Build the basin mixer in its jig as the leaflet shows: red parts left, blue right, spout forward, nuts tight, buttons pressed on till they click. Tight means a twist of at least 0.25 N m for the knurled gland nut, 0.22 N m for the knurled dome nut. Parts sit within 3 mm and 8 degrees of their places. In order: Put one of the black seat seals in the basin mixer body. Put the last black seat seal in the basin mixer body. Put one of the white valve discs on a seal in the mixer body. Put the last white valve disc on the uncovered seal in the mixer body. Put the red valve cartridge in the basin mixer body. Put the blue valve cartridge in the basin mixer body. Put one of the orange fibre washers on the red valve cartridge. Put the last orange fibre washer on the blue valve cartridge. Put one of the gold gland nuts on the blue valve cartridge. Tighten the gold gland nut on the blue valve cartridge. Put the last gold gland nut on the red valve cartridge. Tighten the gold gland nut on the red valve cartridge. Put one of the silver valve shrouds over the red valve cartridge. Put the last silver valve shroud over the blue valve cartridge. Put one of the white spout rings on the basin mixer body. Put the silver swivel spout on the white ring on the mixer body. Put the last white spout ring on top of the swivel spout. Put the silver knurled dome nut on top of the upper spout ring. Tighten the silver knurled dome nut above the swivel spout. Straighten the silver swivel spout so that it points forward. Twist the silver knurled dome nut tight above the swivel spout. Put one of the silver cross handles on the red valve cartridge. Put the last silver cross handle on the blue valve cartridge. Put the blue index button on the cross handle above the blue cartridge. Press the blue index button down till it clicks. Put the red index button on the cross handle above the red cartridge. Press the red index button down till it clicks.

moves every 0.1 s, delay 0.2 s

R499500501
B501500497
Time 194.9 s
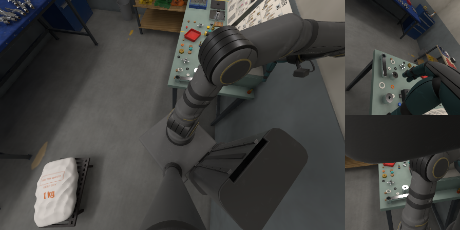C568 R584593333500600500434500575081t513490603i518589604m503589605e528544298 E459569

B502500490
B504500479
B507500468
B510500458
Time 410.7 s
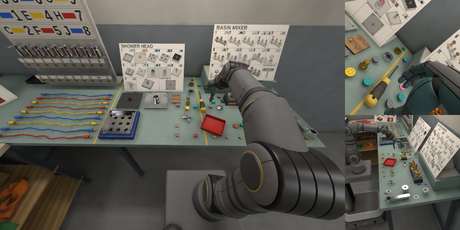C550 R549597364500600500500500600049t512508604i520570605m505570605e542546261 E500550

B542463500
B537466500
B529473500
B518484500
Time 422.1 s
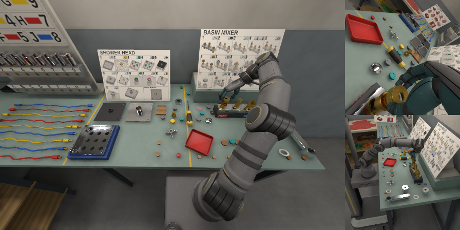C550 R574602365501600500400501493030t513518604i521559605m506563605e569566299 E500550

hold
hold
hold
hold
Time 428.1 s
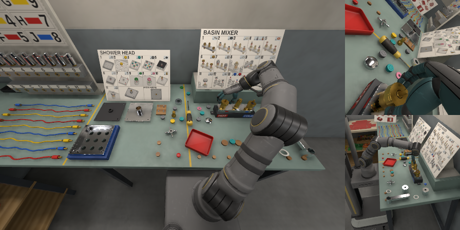C550 R574610365499600501400499508043t513511604i520567605m506567605e568562295 E500550

R500500500499489499500
hold
hold
hold
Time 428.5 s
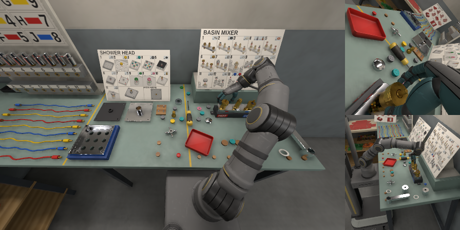C550 R574610365500600500400500492043t513511604i520567605m506567605e569566299 E500550

Rt500503500i500498500m499497500
R500499500500502500500t500506500i500495500m499495500
Rm500495500
R500499500500506500500t500501500i500496500m500495500
R500500501500518500500t500499500i500501500m500495500
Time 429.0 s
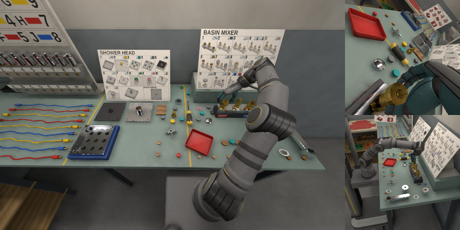C550 R574610365500600500400500493036t513514604i520563605m505563605e569565298 E500550

R500500500500533500500t500505500i500499500m500499500
R501500500500550500500t501515497i500494499m500496498
R501499500500562500500t502523495i499489498m500492497
R501499500500568500500t503523494i499489498m499490497
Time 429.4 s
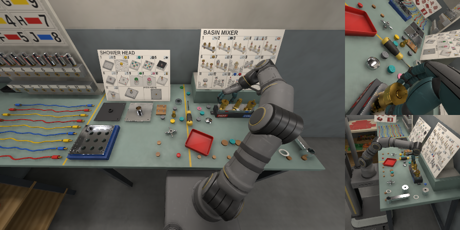C550 R574610365501600500403501524034t512515604i520563605m505562605e567559292 E500550

R501499500500571500500t503523494i498488498m499488497
R501499499501571500500
R501499499501571500500
R501500499501566500500
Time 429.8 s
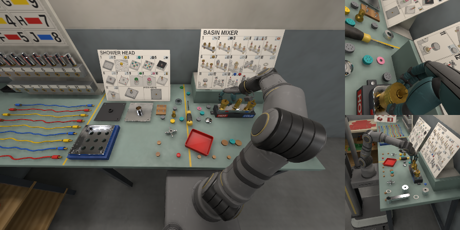C550 R574610366500600499449501586032t513516604i520561605m505561605e554549277 E500550

R500500499500561500500
R500500500500557499500
R499500500500555499500
R499500501500555499500
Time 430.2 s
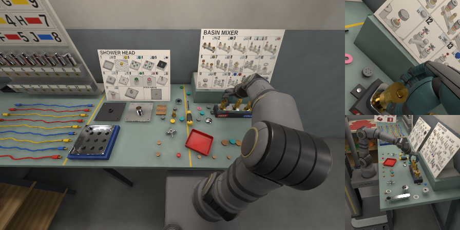C550 R574610365499600499520501598032t513517604i520562606m505561605e544546268 E500550

R500500501500559499500
R500500501500564499500
R500499501500563498500
R500499501500558498500
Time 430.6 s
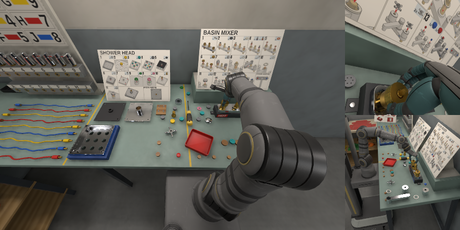C550 R574610365498600500582502557032t513517604i520562606m505562605e544547270 E500550

R500499501500541498500
hold
R500499501499509499500
hold
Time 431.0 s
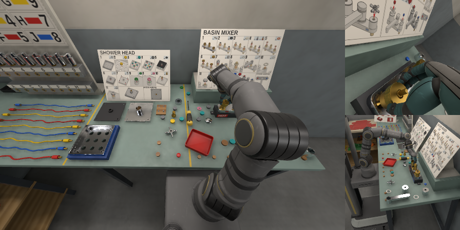C550 R574610365500600501598500517032t513517604i520562606m505561605e547549280 E500550

Rt502517496i499490498m501491497
Rt502518496
R501499501500499500500t501511498i499494499m500494498
Rt500502500i500499500m499499500
R500499501500493500500t500499500i500501500m499501500
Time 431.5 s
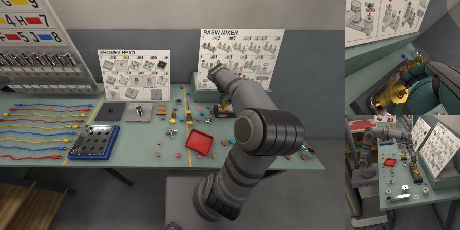C550 R574610365500600500599500515032t512517604i520562606m505562605e547549281 E500550

R500500501500481500500i500502500m500502500
R500500500500466500500t500499500i500502500m500502500
R501500500500451500500t500498500i500503500m500503500
R501500499500442500500t500495500i500504500m500504500
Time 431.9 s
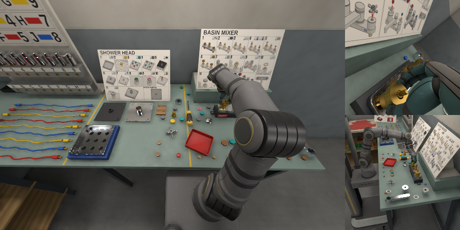C550 R574610365500600500596500527036t512515605i520563606m505564606e546548277 E500550

R501500500500439500500t500496500
R502499500501441500500t500498500m501501500
R503498501501444500500
R503498501501445500500t500501500
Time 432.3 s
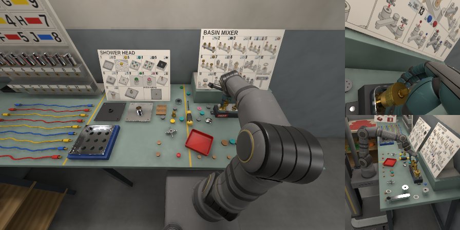C550 R573610365499600499561502579044t512511605i520567606m505567606e543546268 E500550

R502498502501443500500
R501499502501438501500
R501499503502434501500
R500499502502431502500e540514534
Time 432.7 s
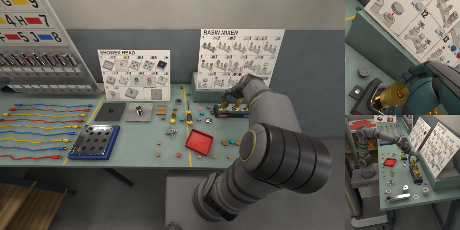C550 R574610365501600498502502600044t512511605i520567606m505567606e546547270 E500550

R500499502501430502500
R500499501500430502500
R500500500500434501500
R500501500500442501500
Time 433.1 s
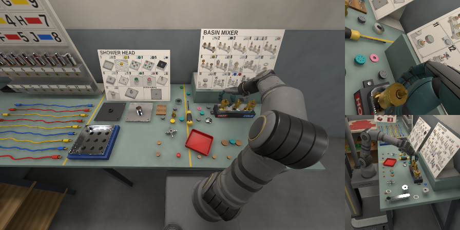C550 R574609366501600500431501572043t512511605i520567606m505567606e559552283 E500550

R500501500500455501500
R501500500500473501500
hold
hold
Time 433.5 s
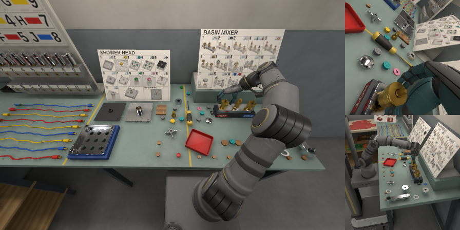C550 R574610366500600500401500517043t512511605i520567606m505567606e568561294 E500550

hold
hold
R499500500499501500500t500505500i500495500m500495500
R499500500499502500500m500494500
R500500500500503500500t500505500i500495500m500494500
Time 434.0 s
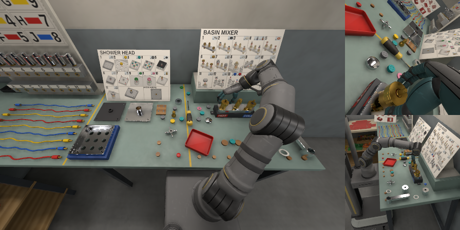C550 R574610365500600500401500511042t512512605i520567606m505566606e568562294 E500550

R500500500500505500500t500505500i500494500m500494500
R501500500500515500500t501500500i500499500m500499500
R501500500500528500500t501509498i500495499m500495498
R501500500500545500500t502518496i499492498m500492497
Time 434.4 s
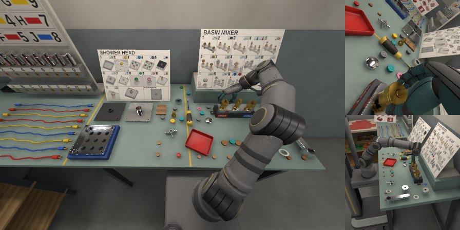C550 R574610365500600500401500515034t512515605i520562606m505561606e568561293 E500550

R500499500500557500500t503524493i498488497m499489496
R500499500500565500500t503523494
R500499499500568500500t504524493i498487497m499488496
R500499499500569500500
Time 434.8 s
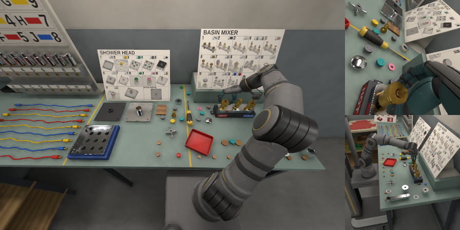C550 R574610366500600499421500561031t512517604i520561605m505560605e559552282 E500550

R500499499500568500500
R500499500501564499500
R499499500501560499500
R498499500501556499500
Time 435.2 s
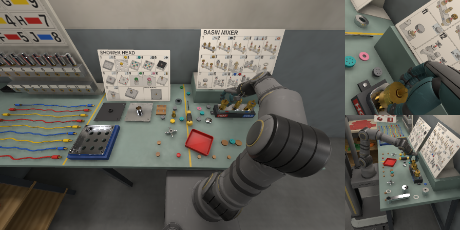C550 R574610365500600498497501600031t512517604i520561605m504559605e546547270 E500550

R498500501501555500500
R498500501500555500500
R499499501500560499500
R499499502500563498500
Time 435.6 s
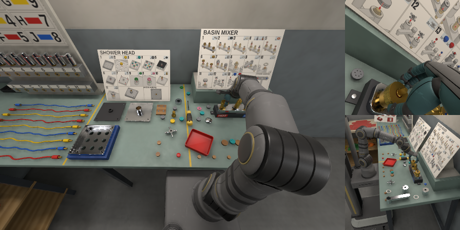C550 R574610365499600499550501586031t511517604i520561605m504560605e543546268 E500550

R499499502501559498500
R499499502501550498500
R500499502500532498500
R500499501499517499500
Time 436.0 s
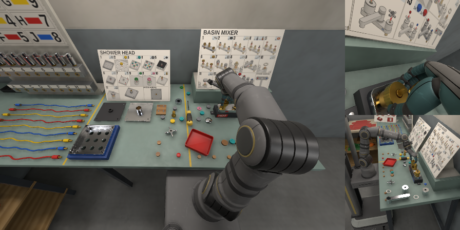C550 R574610365499600500593501536031t512517604i520561605m504560605e546548277 E500550

hold
hold
hold
R500499501500499500500t503518496i499490498m501492497
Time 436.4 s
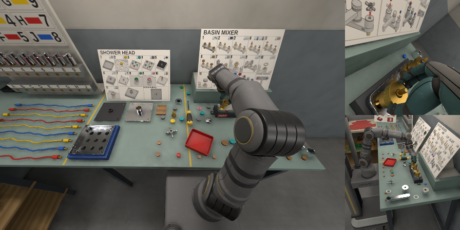C550 R574610365500600500599500515031t512517604i520561605m504559605e547549281 E500550

R500499501500496500500t501506499i500497499m500497499
R500499501500485500500t500499500i500501500m500501500
R500499501500471500500t500499500i500501500
R500500501500455500500t500499500i500502500m500502500
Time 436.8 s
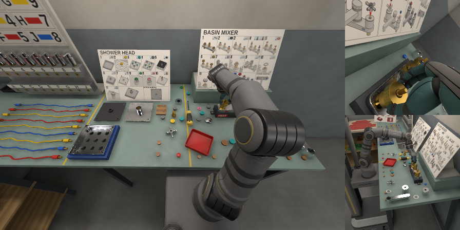C550 R574610365500600500598500520033t512515604i520562605m504560605e547549280 E500550

R500500500500443501500t500498500i500502500m500502500
R500500500500439501500t500495500i500505500m500506500
R501499500501441500500i500505500
R502498501502444500500t501498500i500503500m501504500
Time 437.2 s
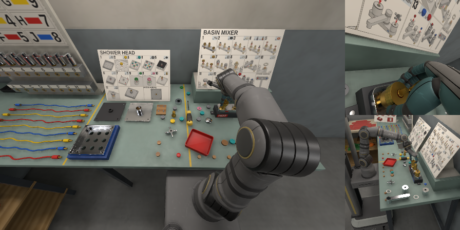C550 R573610365499600498571502570040t512513604i520566605m504565606e543547270 E500550

R503498501502445500500i500499500m501501500
R503499502501444500500i500499500
R502499502501440500500i500499500
R501499502501436501500
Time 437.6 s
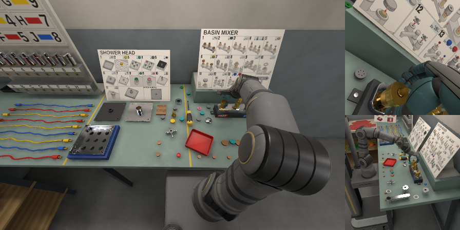C550 R574610365500600499515501599045t512511604i520568605m505568606e544546268 E500550

R500499502501432501500
R499499502501430502500e544518538
R499500501500430502500
R500500500500432502500
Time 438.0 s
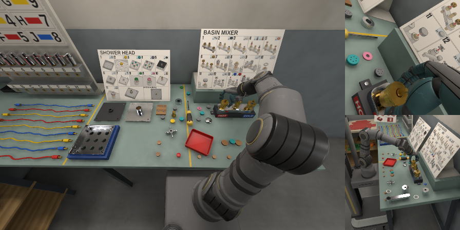C550 R574610366502600500444501583044t512511604i520568605m505568606e554549278 E500550

R501500499500439502500
R500501499499450501500
R500501500499468501500
hold
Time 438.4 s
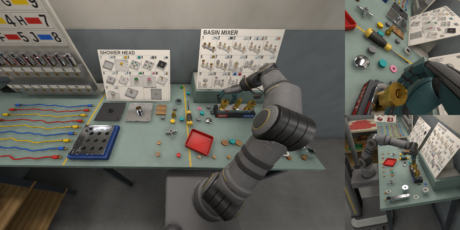C550 R574610366500600501403500525044t513511604i520568606m505568606e567559291 E500550

hold
hold
hold
Rt500503500i500497500m500497500
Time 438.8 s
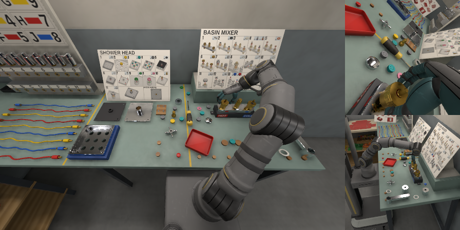C550 R574610366500600500401500511044t513511604i520568605m505568606e568562295 E500550

R500499500500501500500t500505500i500495500m500495500
R500499500500502500500t500505500i500495500m500495500
R500499500500505500500t500505500i500495500m500494500
R501500500500516500500t500504500i500500499m500494500
R501500500500529500500t500504499i500497499m500498499
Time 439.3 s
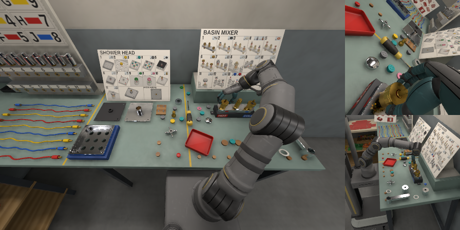C550 R574610366500600500401500514036t513515605i520563606m505563606e568562294 E500550

R501500499500545500500t501513498i499493499m500494498
R501500499500557500500t503521494i499489498m500491496
R500500499500565500500t504522494i499489498m500490496
R500499499500568500500t505523494i499487498m499489497
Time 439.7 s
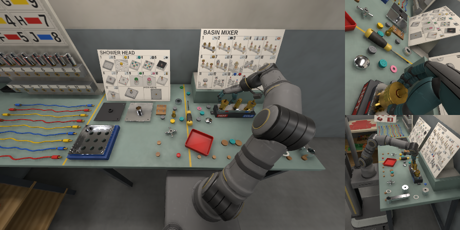C550 R574610366500600500415500553032t511517604i520562605m505561605e562554285 E500550

R500499499500569500500
R500499499500568500500
R500500499501565500500i498488497
R499500499501561499500
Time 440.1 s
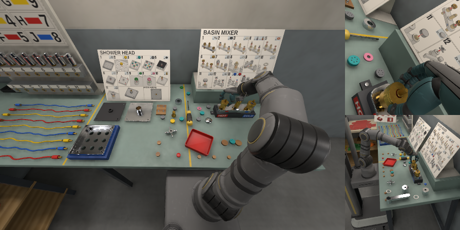C550 R574610365500600499477501597031t511518604i521561606m505560605e549547273 E500550

R499500499500557499500
R499500500500555500500
R499500501500556500500
R499500501501560499500
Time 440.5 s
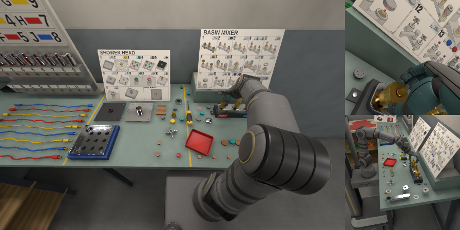C550 R574610365499600499543502590031t512518604i520562605m504560605e543546268 E500550

R499500501500563498500
R500499501501559498500
R500499501500550498500
R500499501500532498500
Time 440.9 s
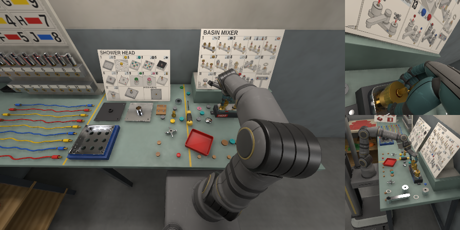C550 R574610365499600500590501543031t512518604i520562605m504560605e545548275 E500550

R500500501500517499500
hold
hold
hold
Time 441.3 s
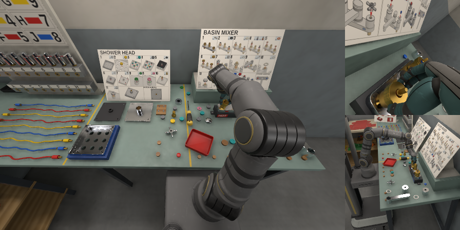C550 R574610365500600500599500516031t512518604i520562605m504560605e547549281 E500550

hold
R501499501500499500500t503512498i499493499m500495499
R501499501500496500500t501500500i500499500m500499500
R501500501500485500500t500499500i500501500m500501500
R500500501500472500500t500499500i500502500m500502500
R500500501500455500500t500499500i500503500m500503500
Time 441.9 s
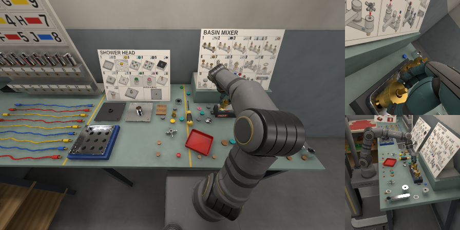C550 R574610365500600500598500518033t512515605i520562606m504560606e547549280 E500550

R500500500499443501500t500498500i500503500m500503500
R501500500500440500500t500495500i500505500m501505500
R502499500501442500500t501496500i500502500
R502499501502445500500t501498500m501502500
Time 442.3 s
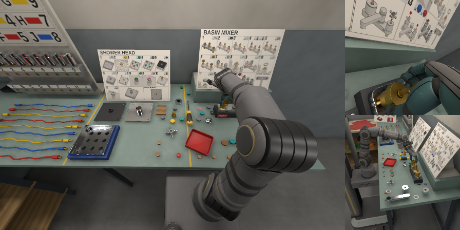C550 R573610365499600499577502564039t512514605i520566606m504564606e543547270 E500550

R502498501501446500500
R502498502501445500500
R502498502501441500500
R501499502501436501500
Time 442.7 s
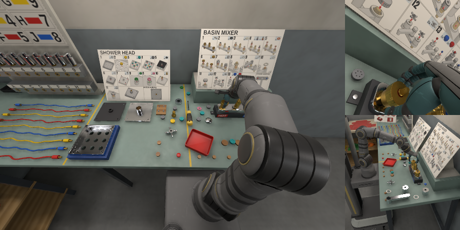C550 R574610365500600499524501597044t513511605i520567606m505567606e544546268 E500550

R500499502501432502500
R499500502501430502500t500501500e544517538
R499500502501430502500
R500500501500431502500
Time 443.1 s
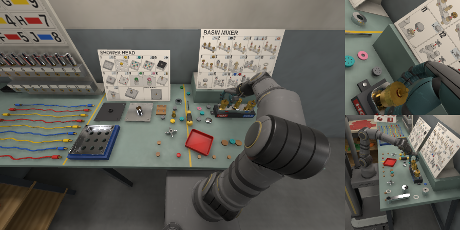C550 R574610365501600499445502584044t513511605i520567606m505567606e554549278 E500550

R501500500500439502500
R501500499499449501500
R500500499499466501500
hold
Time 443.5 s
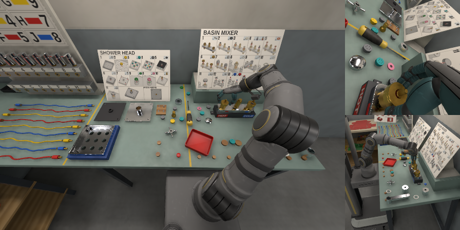C550 R574610366500600500406500533043t513512605i520567606m505567606e567559291 E500550

hold
R500500500
R500500500500500500500
hold
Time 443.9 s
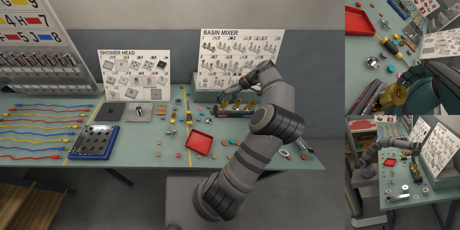C550 R574610365500600500401500511043t513512605i520567606m505567606e568562295 E500550

Rt500505500i500495500m500494500
R500500500500501500500
R500500500500502500500t500505500i500495500m500494500
R500500500500503500500t500501500i500494500m500499500
R500500500500509500500t500504500i499497500m500497499
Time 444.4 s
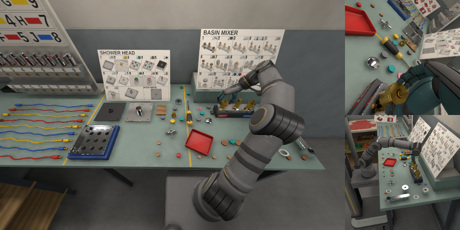C550 R574610365500600500401500512036t513515605i520563606m505563606e568562294 E500550

R501500500500520500500t501513497i499494498m500493497
R501500500500535500500t502521494i499491497m500489496
R501499501500551500500t502517496i499493498m500492497
R501499500500561500500t501515497
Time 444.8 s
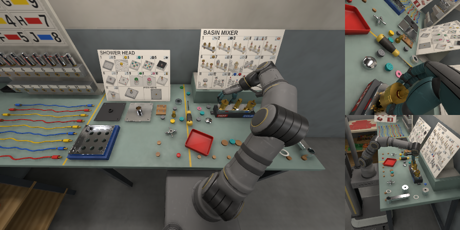C550 R574610365500600500407500537032t513517604i521562605m506562605e566558290 E500550

R501499500500567500500t501517497i498492499m499491498
R501499500500568500500t501518496
R501499500500568499500t502521494i499490498m499490497
R501499500501566499500t502522494i499489498m500489497
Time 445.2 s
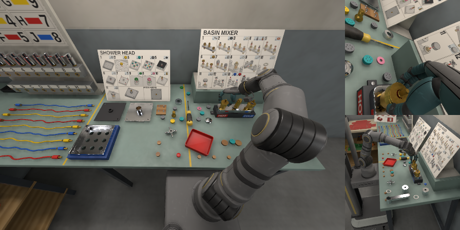C550 R574610365500600499449501586032t513517605i520562605m505562605e554549277 E500550

R501499500501562499500
R501500500501558500500m500488496
R500500500501556500500t501521494
R500500500500555500500
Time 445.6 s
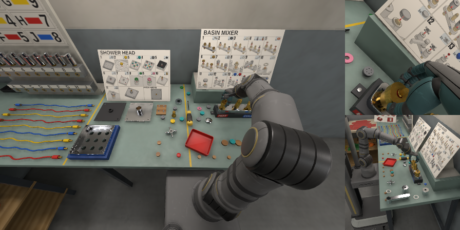C550 R574610365499600499527501596032t513517604i521562605m506562605e544546268 E500550

R500500500500557499500
R501499501500562499500
R501499501500562498500
R501499501500556498500
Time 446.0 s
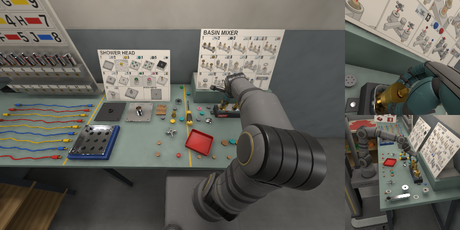C550 R573610365498600499575502566032t512518604i521562605m505562605e543547270 E500550

R501499501500543498500
R501499500500526499500
hold
hold
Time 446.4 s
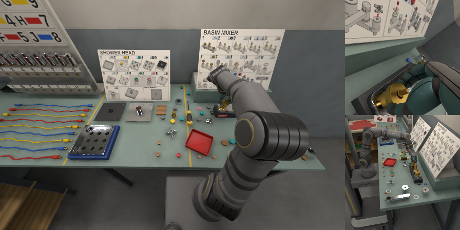C550 R574610365500600500598500519032t512517604i521561605m505562605e547549280 E500550

hold
R501499500
Rt504522494
hold
Rt502513498i499494499m500494499
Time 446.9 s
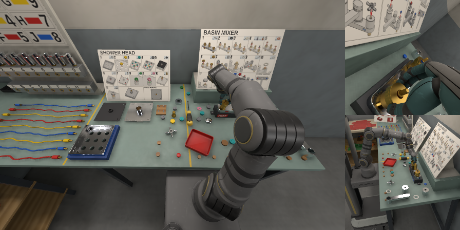C550 R574610365500600500599500516032t512517604i521561605m505562605e547549281 E500550

R501499500500499500500t499501500i500499500m500499500
R501499500500492500500t499499500i500501500m500501500
R501500500500480500500t499499500i500502500m500502500
R500500500500465500500t499499500i500502500m500503500
